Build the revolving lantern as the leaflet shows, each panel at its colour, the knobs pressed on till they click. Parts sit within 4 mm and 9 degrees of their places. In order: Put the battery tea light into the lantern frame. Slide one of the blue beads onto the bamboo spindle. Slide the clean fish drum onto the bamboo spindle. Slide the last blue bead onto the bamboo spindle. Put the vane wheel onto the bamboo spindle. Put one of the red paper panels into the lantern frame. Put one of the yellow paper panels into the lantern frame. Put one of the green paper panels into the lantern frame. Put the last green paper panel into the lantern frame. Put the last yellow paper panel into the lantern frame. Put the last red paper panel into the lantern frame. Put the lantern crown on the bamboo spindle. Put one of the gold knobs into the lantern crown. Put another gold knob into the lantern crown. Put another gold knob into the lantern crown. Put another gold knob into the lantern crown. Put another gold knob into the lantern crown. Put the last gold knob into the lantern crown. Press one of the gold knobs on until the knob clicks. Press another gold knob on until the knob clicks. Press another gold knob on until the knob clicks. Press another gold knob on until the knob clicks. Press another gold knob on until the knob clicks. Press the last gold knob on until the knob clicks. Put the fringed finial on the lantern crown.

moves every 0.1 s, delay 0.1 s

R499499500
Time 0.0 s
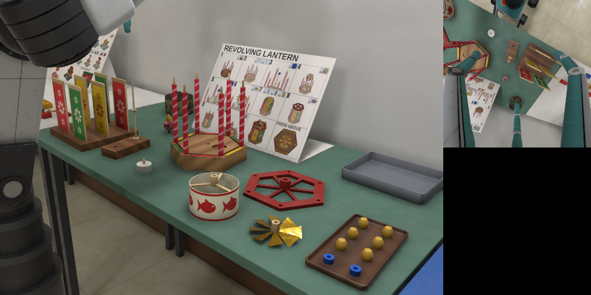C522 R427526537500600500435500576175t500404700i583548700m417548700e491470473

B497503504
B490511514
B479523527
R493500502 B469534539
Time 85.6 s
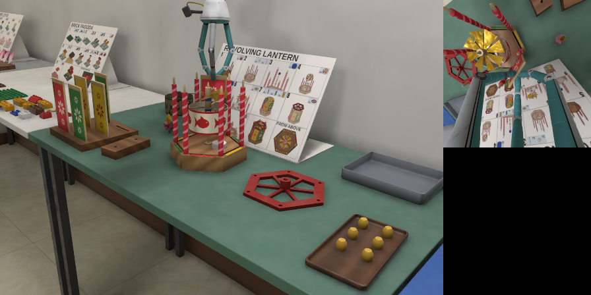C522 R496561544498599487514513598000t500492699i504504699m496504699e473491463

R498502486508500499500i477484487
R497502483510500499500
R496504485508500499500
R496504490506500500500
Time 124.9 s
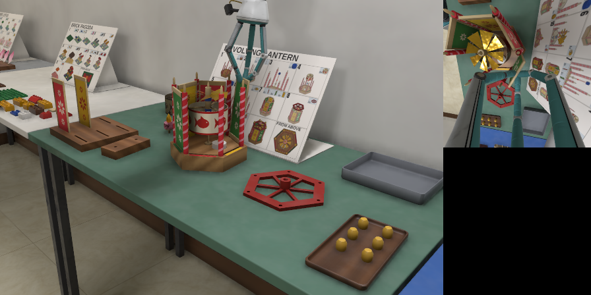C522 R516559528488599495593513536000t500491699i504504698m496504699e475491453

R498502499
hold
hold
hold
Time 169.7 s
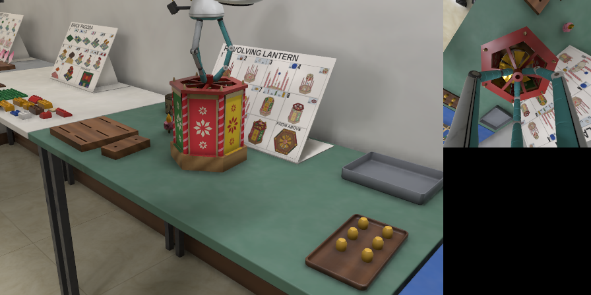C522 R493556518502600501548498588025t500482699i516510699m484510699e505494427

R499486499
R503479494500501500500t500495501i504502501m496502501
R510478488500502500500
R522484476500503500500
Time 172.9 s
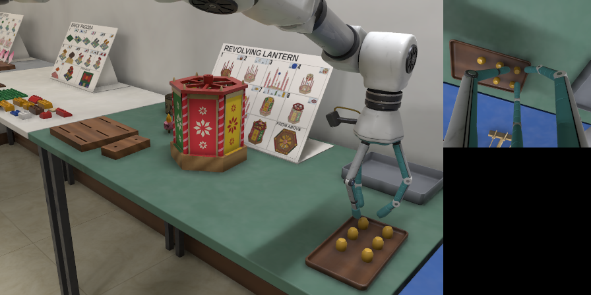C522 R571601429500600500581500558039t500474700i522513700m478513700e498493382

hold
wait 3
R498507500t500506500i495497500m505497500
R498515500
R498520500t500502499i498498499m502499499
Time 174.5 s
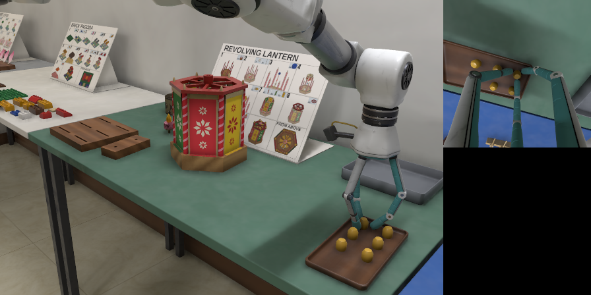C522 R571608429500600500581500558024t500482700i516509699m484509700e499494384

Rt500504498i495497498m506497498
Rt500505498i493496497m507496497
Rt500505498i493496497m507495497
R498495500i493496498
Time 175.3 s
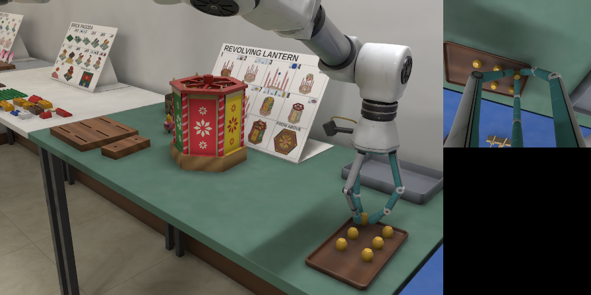C522 R570604430500600500581500558015t500486699i512507699m488507699e498494383

R471461536
R465461544
R461462548
R460463551
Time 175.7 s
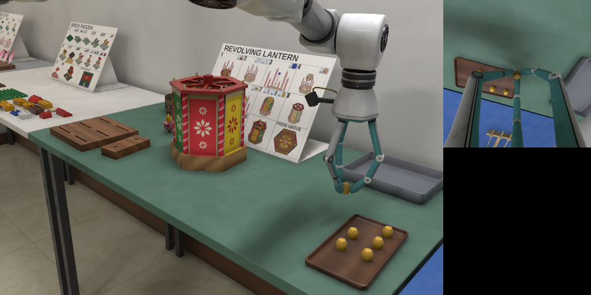C522 R562592442500600500581500558015t500486699i512507699m488507699e497492380

R459463551
R459464551
R459464551
R459465551
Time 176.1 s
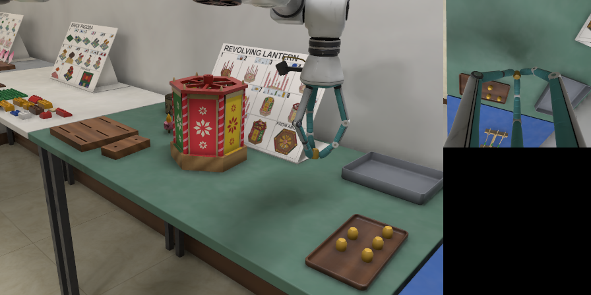C522 R549581459500600500581500558015t500486699i512507699m488507699e498492382

R459465552
R459465551
R459464551
R459464551
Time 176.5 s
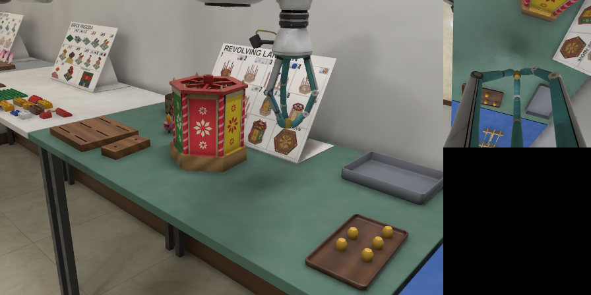C522 R536570476500600500581500558015t500486699i512507699m488507699e500493389

R459465551
R459466552e509497542
R458467552e507494545
R457469553
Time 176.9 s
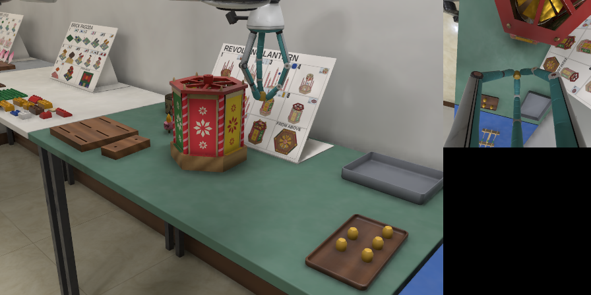C522 R525560491500600500581500558015t500486699i512507699m488507699e504494402

R456473553
R455479554
R454483554
R452487555
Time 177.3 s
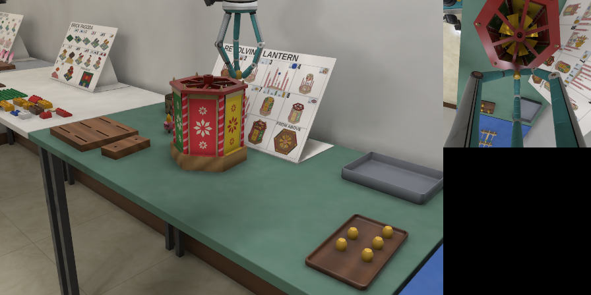C522 R510551511500600499581500558015t500486699i512507699m488507699e505492418

R450491554e493496556
R450495552e491496552
R451499549501500500500
R458503540
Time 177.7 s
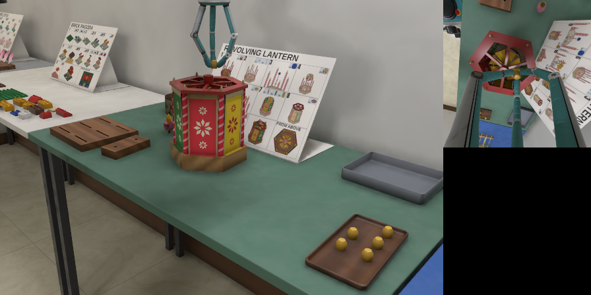C522 R494548529500600499581500558015t500486699i512507699m488507699e504491437

R468505530
R480505517
R490503508
hold
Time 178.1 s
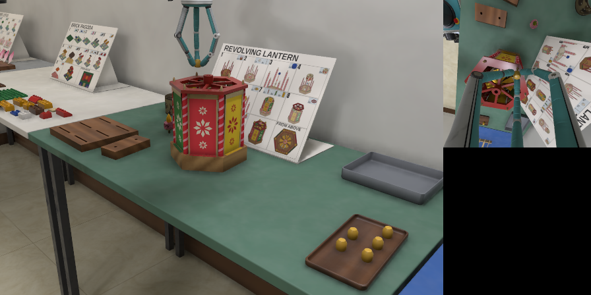C522 R485550539500600500581500558015t500486699i512507699m488507699e501491449

hold
hold
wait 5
R498502499
R498506499
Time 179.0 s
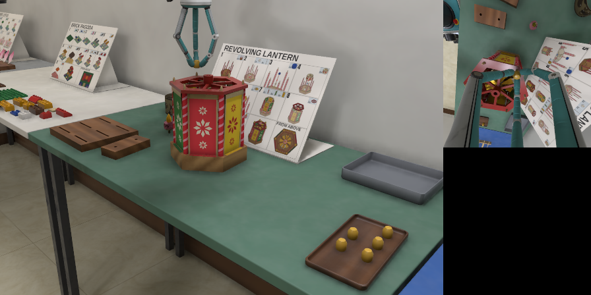C522 R484550540500600500581500558015t500486699i512507699m488507699e500491450

R498509499
R499510499
R499509499
R499509499
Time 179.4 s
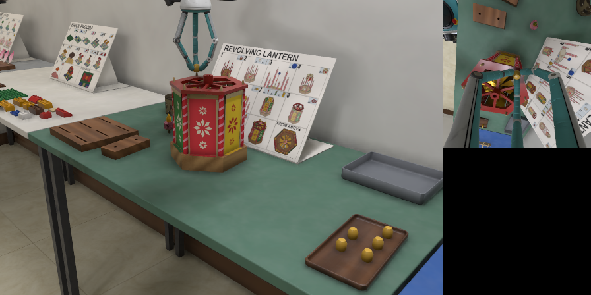C522 R484554540500600500581500558015t500486699i512507699m488507699e500493450

R499506499
hold
Rt500504499i493497498m507495497
hold
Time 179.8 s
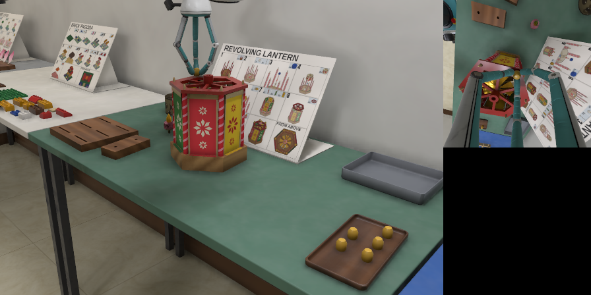C522 R484556540500600500581500558015t500486699i512507699m488507699e501494449

hold
Rt500502500i497498499m503498499
R498498499t500501500i501500500m500501500
Rt500499500m499501500
Rt500498499i501501500m499501500
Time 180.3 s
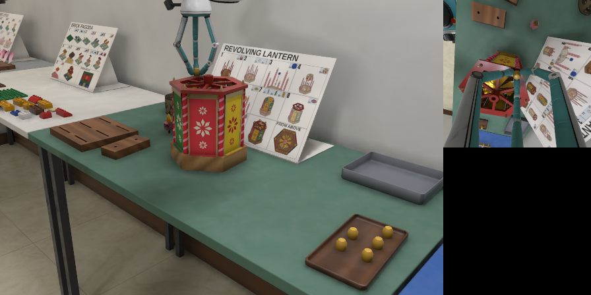C522 R484556540500600500581500558016t500485699i513507699m487507699e501494449

R499498500t500497500i502501500m498501500
R499497500t500497500i502501500m498501500
R499492500t500492500i507504500m492504500
R499485499t500492500i507504500m493504500
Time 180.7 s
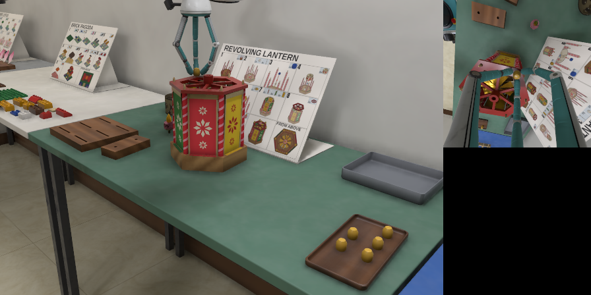C522 R484555540500600500581500558023t500482699i515509699m485509699e501494449

R503479494500501500500
R508476487500502500500i503502500
R519480473500504500500m499501500
R529486461500505500500e511495459
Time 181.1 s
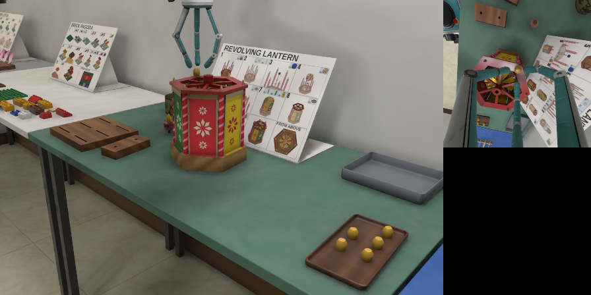C522 R486549537500600500582500557038t500475699i522513699m478512699e501492448

R537495451500507500500e512498448
R541502446500508500500e510500445
R541507445500508500500
R541510445499508500500
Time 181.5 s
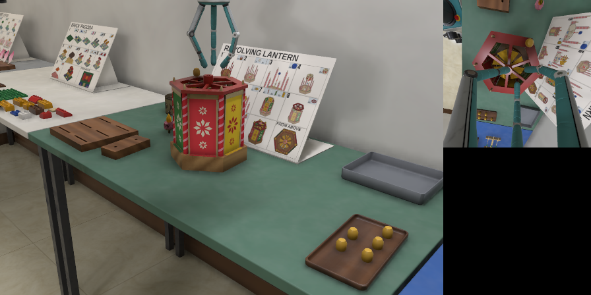C522 R496548524500600500585500552039t500475699i523513699m478513699e504491433

R540514445499508500500
R540516445499508500500
R538519445500508499500
R536522444500508499500
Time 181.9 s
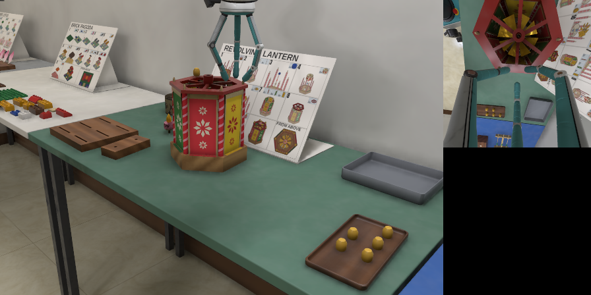C522 R512553504500600500590500543039t500475699i523513699m478513699e505492415

R534524444500508499500
R533526444500508500500
R533527445500508500500
R533528445500508500500e488500458
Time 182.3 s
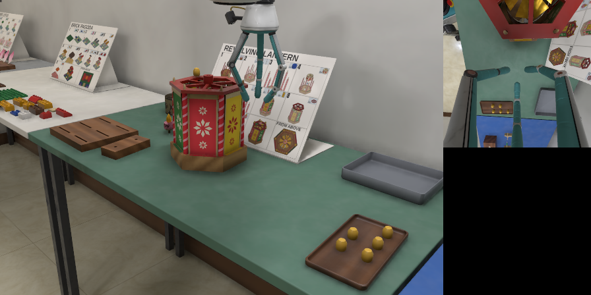C522 R523562486500600500594500534039t500475699i523513699m478513699e503492397

R533529445500508500500e489500461
R532529445500508500500e488500465
R532528445500508499500e488498468
R532528445500508499500e488497472
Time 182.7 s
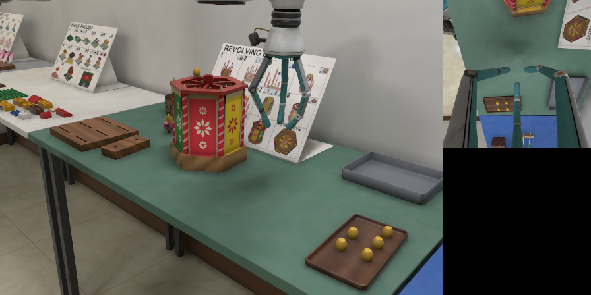C522 R534572468499600500597501526039t500475699i523513699m478513699e498492384

R533528445500508499500e489499475
R533529445500508500500
R533529445500508500500
R532529445500509499500
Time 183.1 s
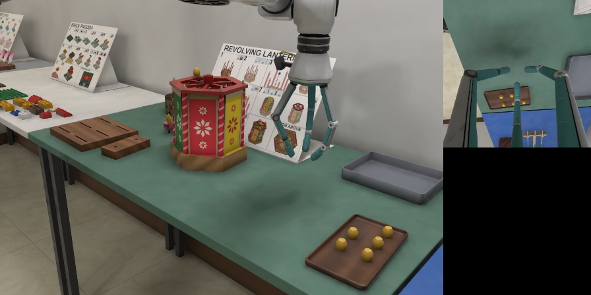C522 R545581450499600500599500517039t500475699i523513699m478513699e494491375

R532529445499509499500
R531529446499508499500
R530529449500507499500
R527528453500507499500
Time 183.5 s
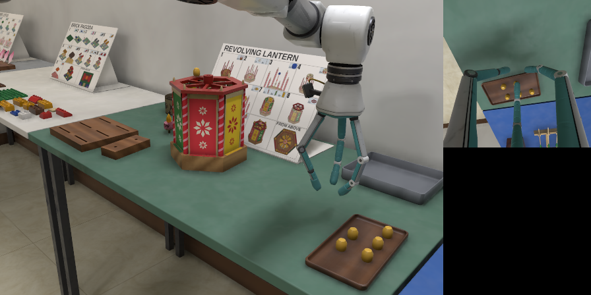C522 R556592432499600500600501507039t500475699i523513699m478513699e492490370

R521523464
R513517476500504500500
R506510488
R502504494
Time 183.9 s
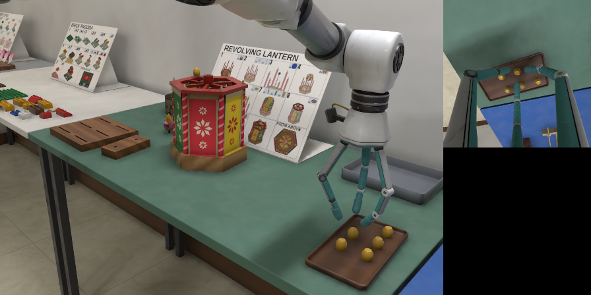C522 R563600421500600500600500501039t500475699i523513699m478513699e492490371

R499500497
hold
hold
hold
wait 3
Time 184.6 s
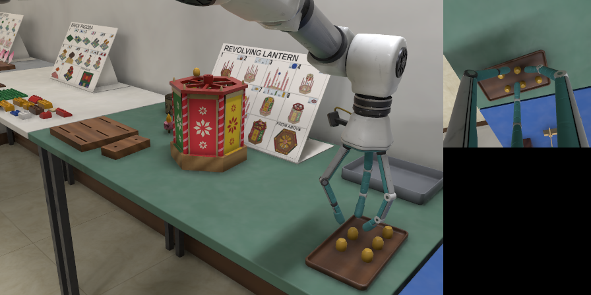C522 R563600419500600500600500501039t500475699i523513699m478513699e492490371

R499507501t500504500i496498500m504498500
R499515501
R499520501i496498500m504498500
R499517501t500501500i497498499m503498499
R498511500t500505499i494496498m506496498
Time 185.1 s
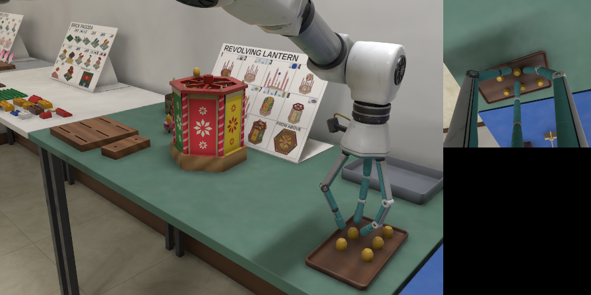C522 R563604420500600500600500501031t500479699i519511699m481511699e493491373

Rt500499500i500499500m500499500
Rt500503499i496498499m504497499
Rt500499501i502502501m498501501
Rt500502500i497499500m503499500
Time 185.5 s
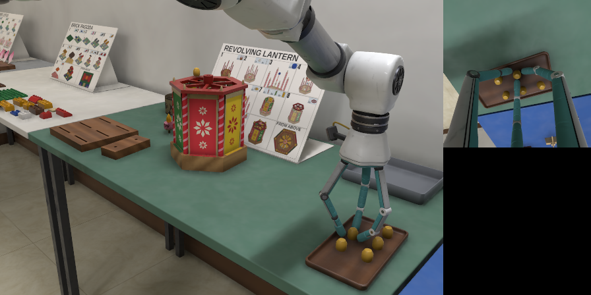C522 R563608420500600500600500501025t500480699i516509698m484509698e494491374

Rt500503499i496497499m504498499
Rt500503501i498498501m502499501
Rt500502501i498499501m501499501
Rt500498500i500501500
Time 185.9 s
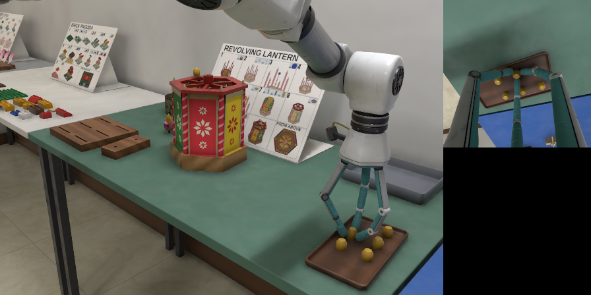C522 R563608420500600500600500501019t500483699i513507699m487507699e494491374

Rt500502498i495497498m505497498
R498495500
R497489501t500504500i494497499m506497498
R493480505500499499500t500504500
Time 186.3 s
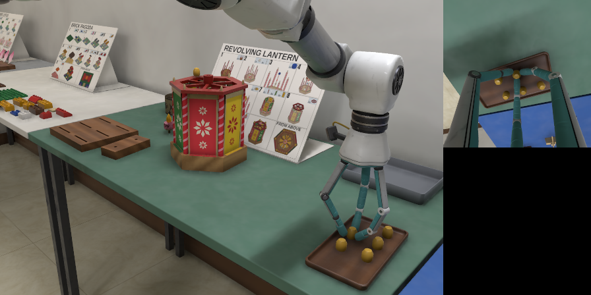C522 R563607420500600500600500501016t500483698i512506698m488506699e494491374

R487472512500498499500e495501490
R477466521500496500500i495497498e494498490
R467463531500494500500e494498490
R459464538500492500500e496498493
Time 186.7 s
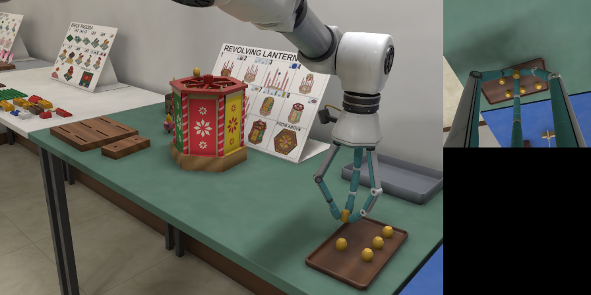C522 R560600423500600500600500503016t500484699i512507699m488506699e492491370

R455464543500492500500
R454465544500492500500
R453466544500492501500
R453467545500491501500
